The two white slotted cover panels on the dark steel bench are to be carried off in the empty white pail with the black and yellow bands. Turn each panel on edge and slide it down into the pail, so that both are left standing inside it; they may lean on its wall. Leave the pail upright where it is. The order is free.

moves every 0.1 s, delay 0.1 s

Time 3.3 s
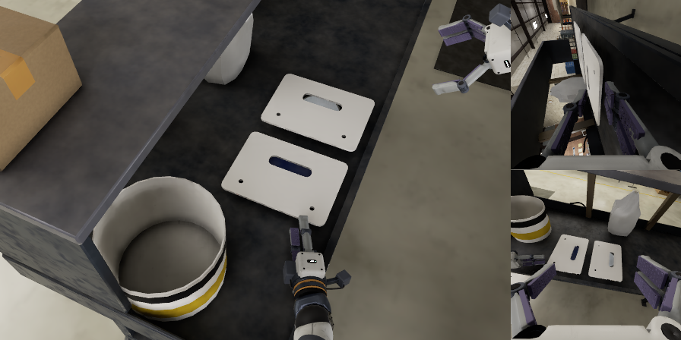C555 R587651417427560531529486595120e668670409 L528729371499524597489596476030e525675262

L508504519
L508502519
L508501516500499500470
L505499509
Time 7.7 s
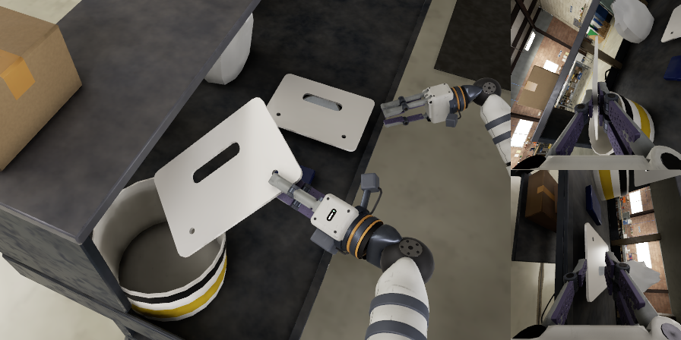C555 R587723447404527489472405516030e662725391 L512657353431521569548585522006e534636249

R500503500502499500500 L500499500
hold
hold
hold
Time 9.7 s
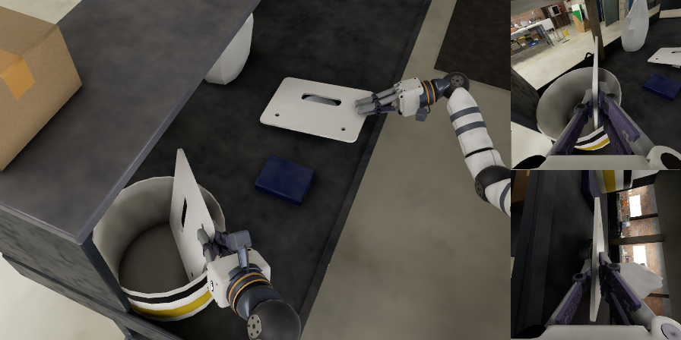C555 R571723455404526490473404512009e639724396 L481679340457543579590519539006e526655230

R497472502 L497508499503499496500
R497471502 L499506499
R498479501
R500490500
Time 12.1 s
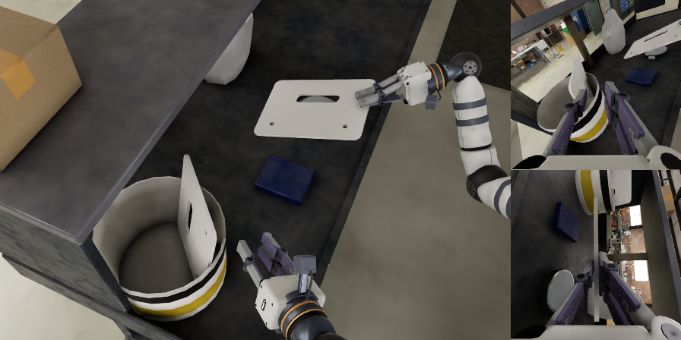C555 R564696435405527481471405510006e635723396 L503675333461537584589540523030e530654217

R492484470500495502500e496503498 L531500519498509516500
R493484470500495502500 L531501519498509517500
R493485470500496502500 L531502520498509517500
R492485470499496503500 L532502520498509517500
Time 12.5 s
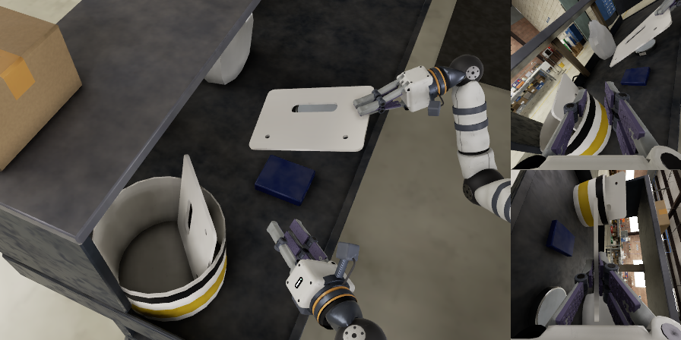C555 R561690423407526476471405508006e633725395 L515675341463531588578561511030e528654223

R492486469499495502500 L531502520499509517500
R493485469500495502500 L532503520499509518500
R493485469500495502500 L533504519500508518500e494508525
R493486471500496503500 L533505519500508517500e495509527
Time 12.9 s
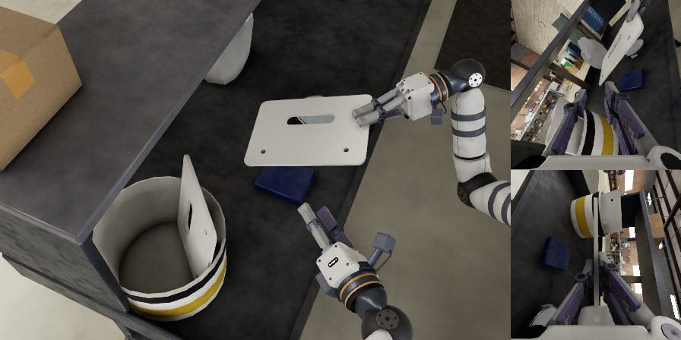C555 R557684409408526470471405507006e628725394 L530677350467523592560580501030e525655234

R493488474500496502500 L534505519500508517500
R494490479500497502500e482500494 L532505518500508517500
R496491484e478500492 L529505515501507515500
R497494489499498503500e482501492 L523504511501506512500
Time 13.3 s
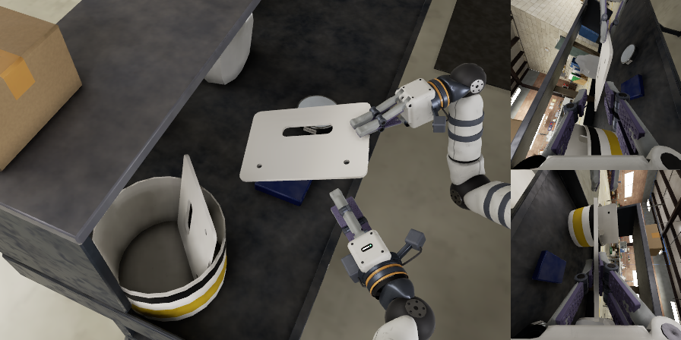C555 R555680401409525467471404506006e625725393 L541678356472517594542591496030e524657243

R499497495499499502500e491501496 L519503509501505509500
Re497500498 L513502506500503506500
hold
hold
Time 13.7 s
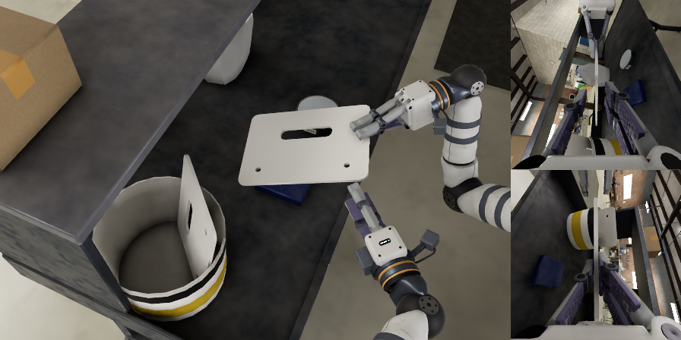C555 R555680399409525466471404506006e620725391 L548680360475513596531595495030e525658249

hold
L497502512
L494504525
L493505531
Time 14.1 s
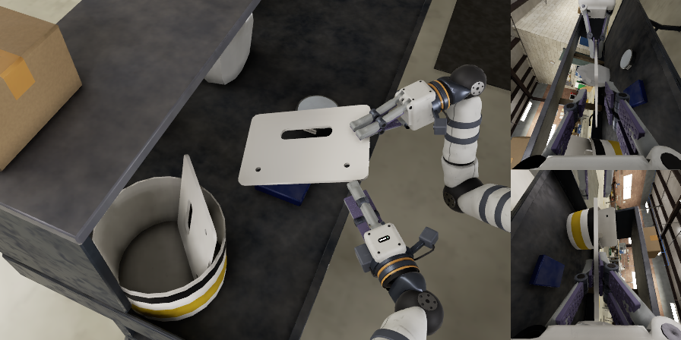C555 R555680399409525466472404506006e620725391 L547680362475513596531595495030e525658251

L493504529
L495503523
L496503516
L498501508
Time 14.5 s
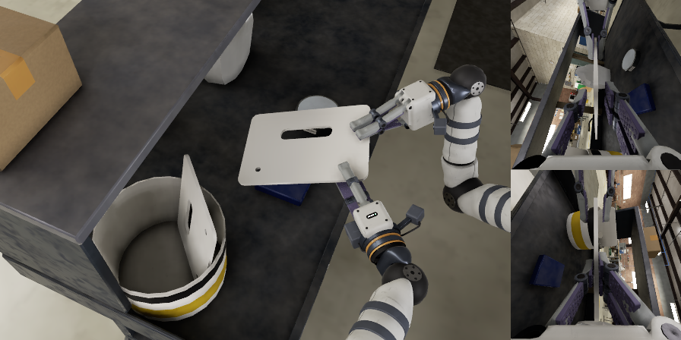C555 R555680399409525466472404506006e620725391 L544682374475513596531595495030e526660261

L500500503
L500499500500500499500
L500500500500500499470
hold
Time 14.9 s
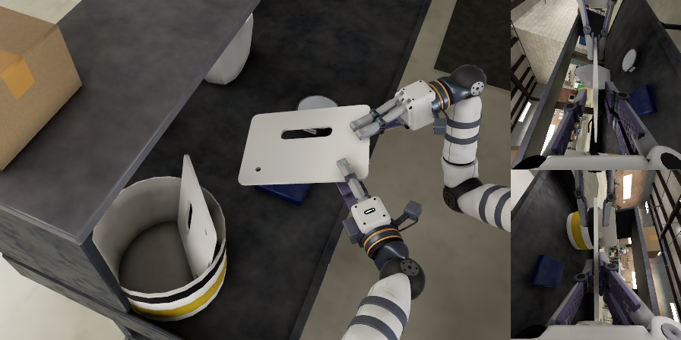C555 R555680399409525466472404506006e620725391 L544682375475514596532595495030e526660261

hold
hold
hold
hold
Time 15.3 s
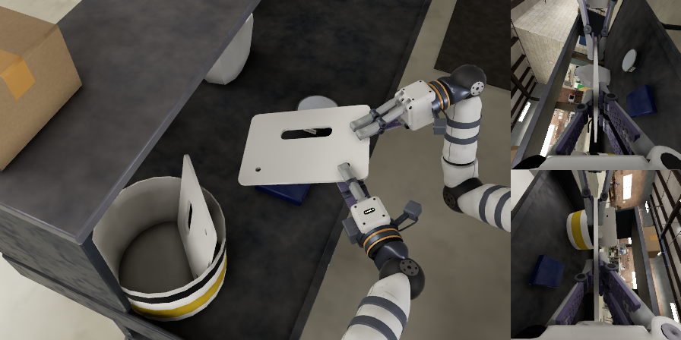C555 R555680399409525466471404506006e620725391 L544682375475514596532595495006e526660261

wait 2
R500499500500500501540
R500499500500500501540
R500499500500500501540
R500500500500500501540
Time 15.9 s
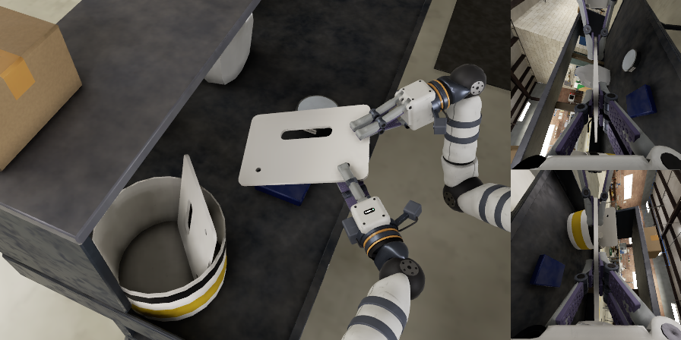C555 R555680399410525466471404506006e620725391 L544682375475514596532595495006e526660261

R500500500500500501540
R500500499500500501531
hold
hold
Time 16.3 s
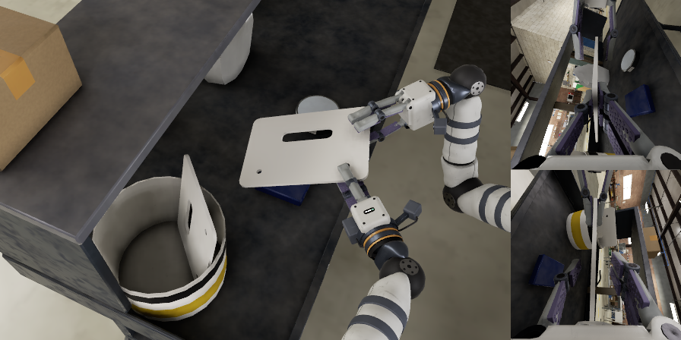C555 R555679399409524466472404506051e620725391 L544682375476515596532594493006e527660261

R507499503
R518496507
R531492512e520494512 L498493500502500502500
R539490515e538490519 L495484501502499504500
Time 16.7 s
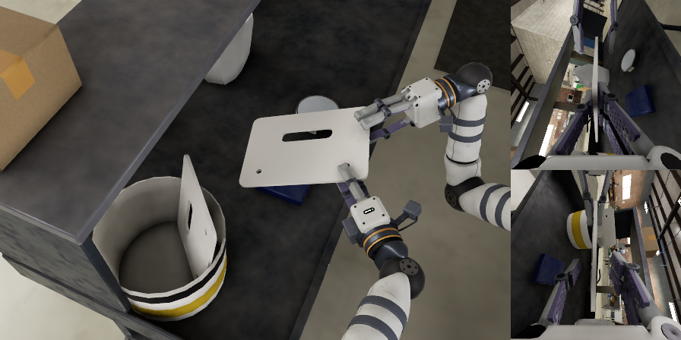C555 R561678402409524466472404506051e624725393 L544682375476514596532595494006e527660261

R543492519e550489519 L489470502503497507500
R541499522e551491514 L484458502503495510500
R535505523e544493507 L477452500504493510500
R527509521e535495503 L472452496504492509500
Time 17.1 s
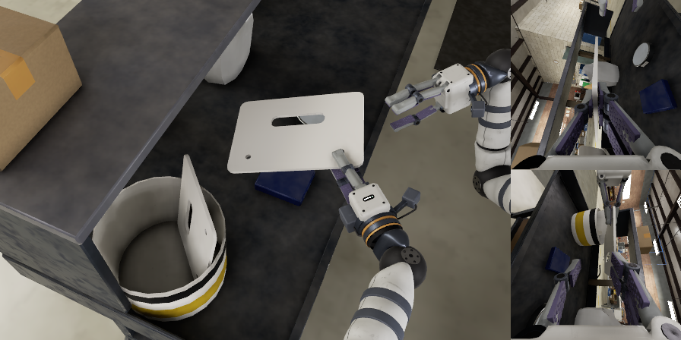C555 R575677409409524466472404506051e638722398 L539669375470510595524597497006e528653260

R518508516e523496501 L465459490504490506500
L459470484503488501500
L455480478503486496500
R500500500 L455487474503486493500
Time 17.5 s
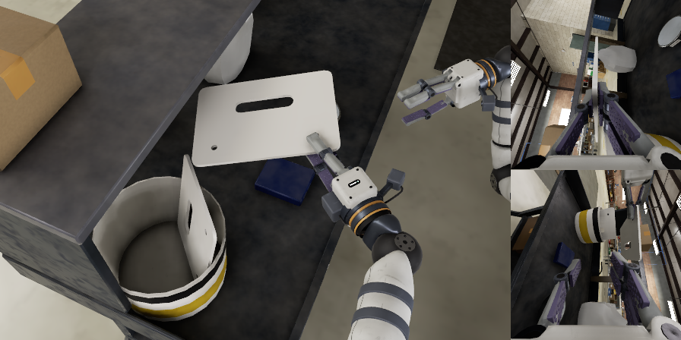C555 R582679414409524465472404506051e648721398 L522654370454507589522598503006e531643254

L462491471503486491500
L470494471503486489500
L482495473504487489500
L493495477504489491500
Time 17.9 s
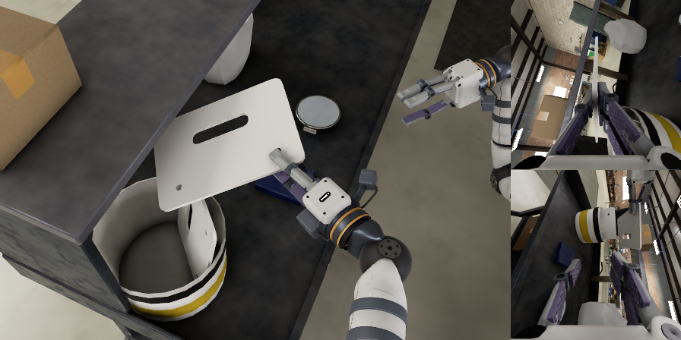C555 R582679414409524466472404506051e648721398 L510652359441513580534594510006e531641248

L501496482503491492500
L506496486503493494500
L507497491502496496500
hold
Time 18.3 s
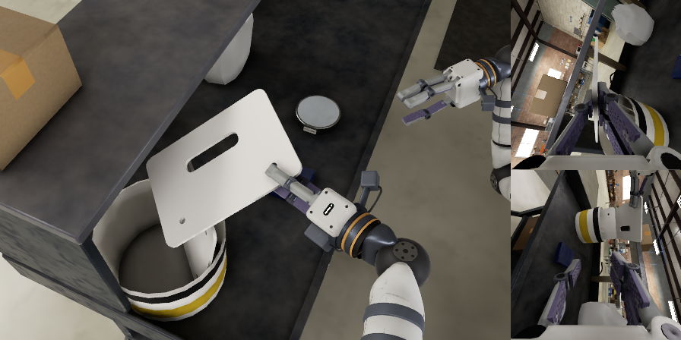C555 R582679414409524466472404506051e648721398 L511651352433519572544588518006e533638245

hold
hold
hold
hold
hold
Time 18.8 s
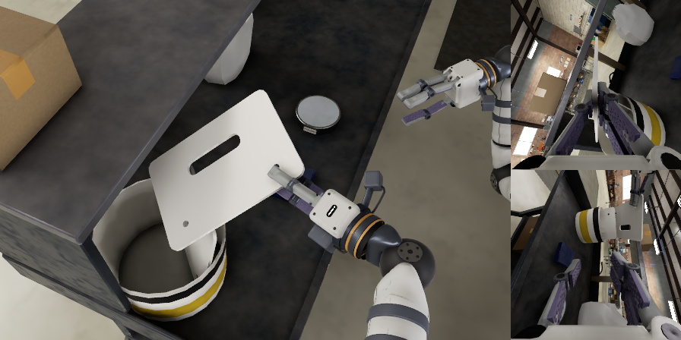C555 R582679414409524466472404506051e648721398 L511651352433519572544588518006e533638245

L480506492502499498500
L460513485504499493500
L450518480505498487500
L454518482506499484500
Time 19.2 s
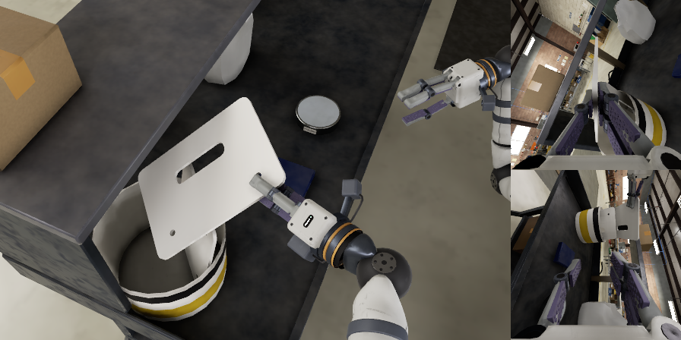C555 R581679414409524466472404506051e648721398 L499655347435523573553582521006e530643238

L461518485507499483500
L465519486508499483500
L468523487508499483500
L471526488508499483500
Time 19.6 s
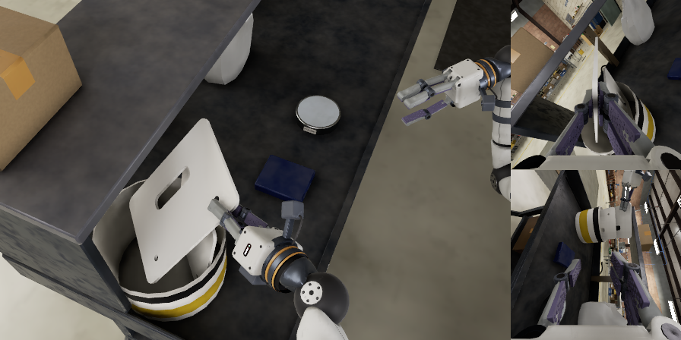C555 R582679414409524466472404506051e648721398 L486662343442531575571566527006e528648233

L476526489507499482500
L481524491507499482500e496515495
L487521494508499483500e496516496
L491521496508499483500e496516497
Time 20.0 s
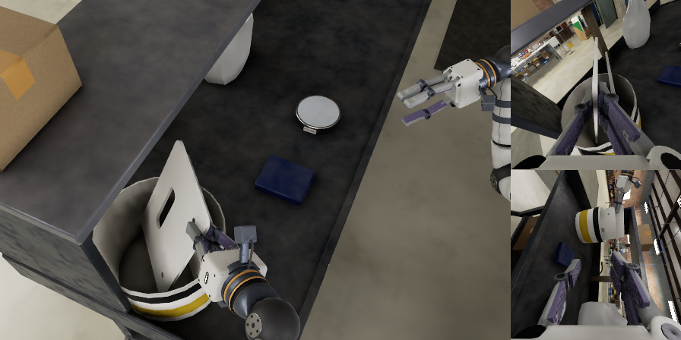C555 R582679414409524466472404506051e648721398 L477673339452539579585542532006e526654230

L495519497508499483500e496516498
L497518498507499484500e497514498
L498515498506499486500
L498510499506500489500
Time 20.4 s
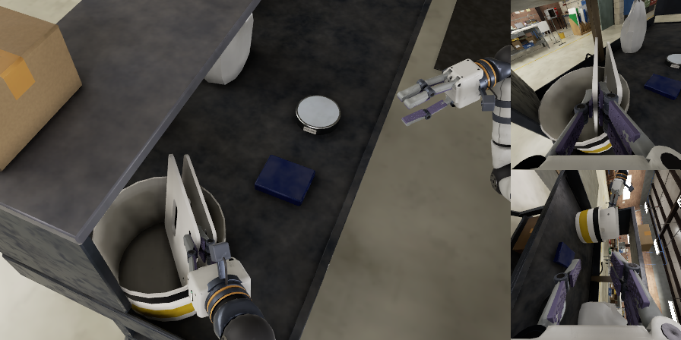C555 R582679414409524466472404506051e648721398 L475681338461541582592517535006e525661229

L499507500504500493500
L501505501502499497500
L502503501
L502501500501500499500
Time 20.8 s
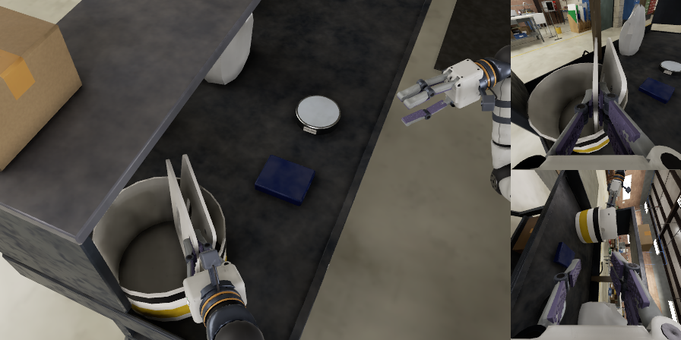C555 R582679414409524466472404506051e648721398 L475684338464542584593507536006e524664229

hold
L500501500
hold
hold
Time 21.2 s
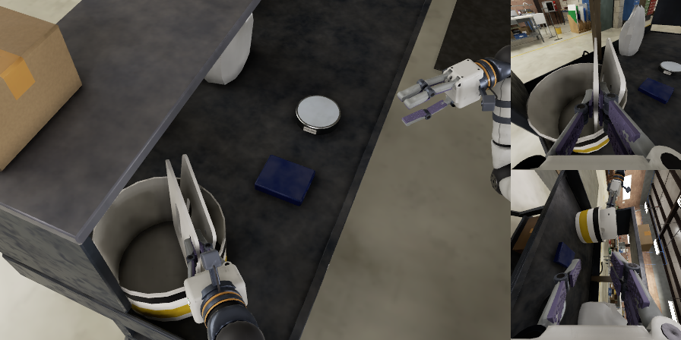C555 R582679414409524466472404506051e648721398 L475684338464541584593507536006e524664229

L501500500501500498500
L502500500
L502500500501500497500
L501500501501501497510
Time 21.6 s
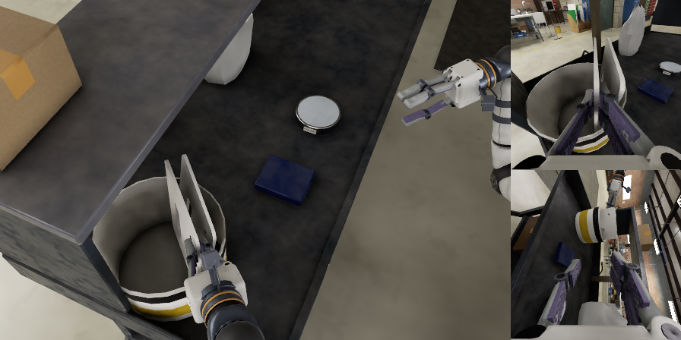C555 R582679414409524466472404506051e648721398 L475684338465542584593506536006e524664229

L501500501501501497500
hold
hold
hold
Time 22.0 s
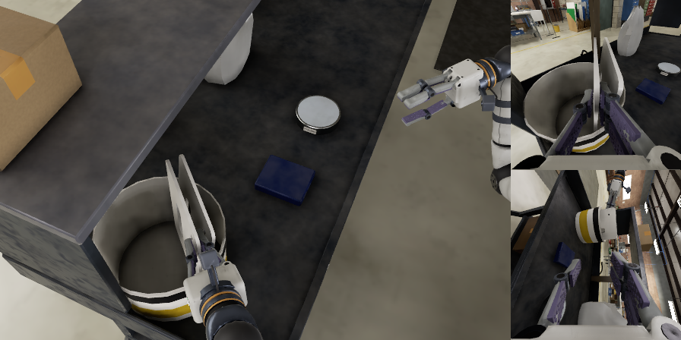C555 R582679414409524466472404506051e648721398 L476684338466542584593504535015e524664229

hold
L500500499
L501498494
L503494488
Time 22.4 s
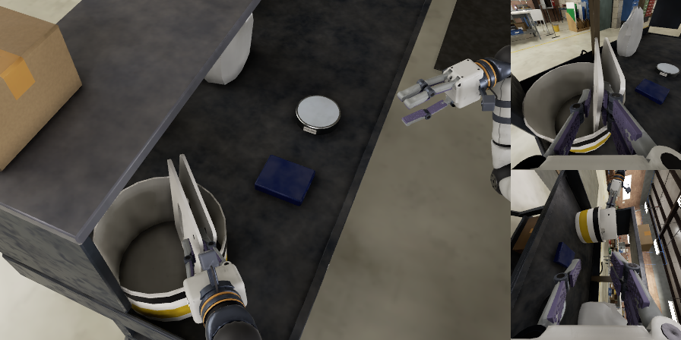C555 R582679414409524466472404506051e648721398 L476684338467542584594503535016e524664229

L507488478
L512484470
L517481462
L521480460500500500540
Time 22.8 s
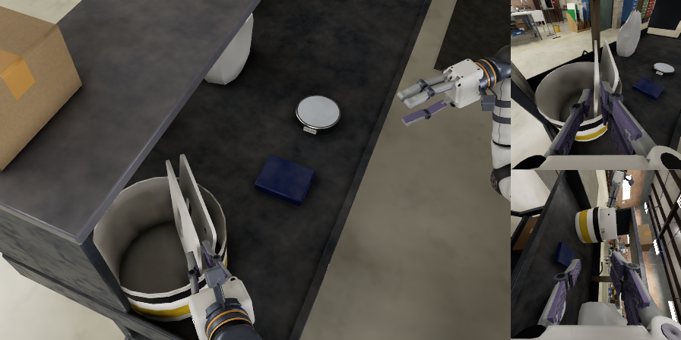C555 R582679414409524465472404506051e648721398 L480678327466542584593503536016e527662217

L527480463500500500540
L531482471499501499540
L530487479499501499540
L525491487499501499527
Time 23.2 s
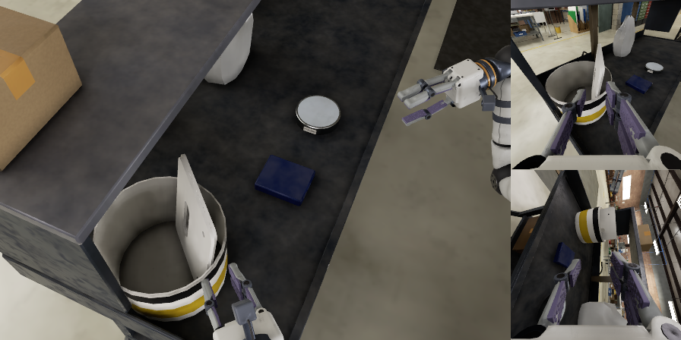C555 R582679414409524465472404506051e648721398 L490671315466542584593503536046e533661206

L515495493
hold
L501500500500500500500
hold
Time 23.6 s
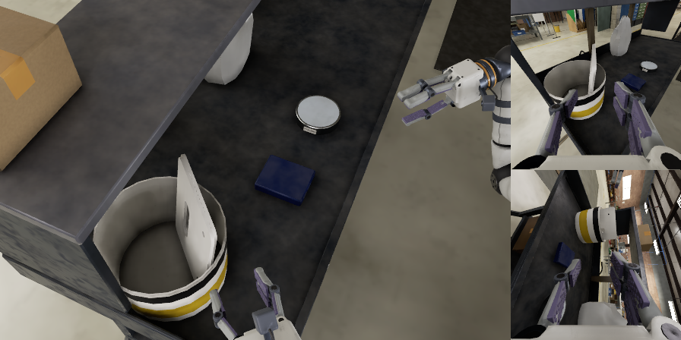C555 R582679414409524466472404506051e648721398 L495669312467542584593503536060e536660201

hold
hold
hold
hold
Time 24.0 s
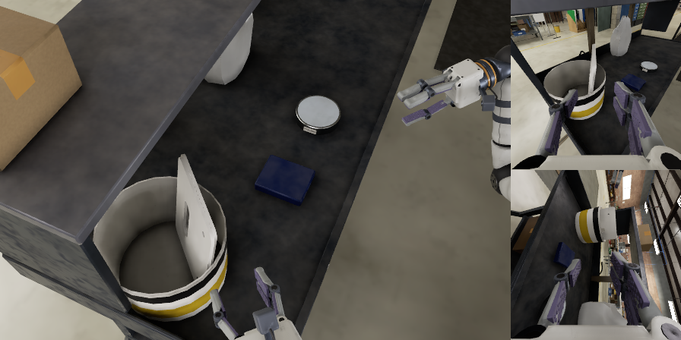C555 R582679414409524466472404506051e648721398 L495669312466542584593503536060e536660201

hold
hold
hold
hold
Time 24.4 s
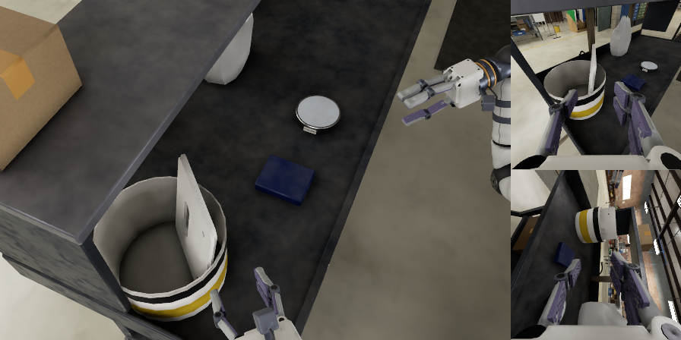C555 R582679414409524466472404506051e648721398 L495669312466542584593503536060e536660201

done
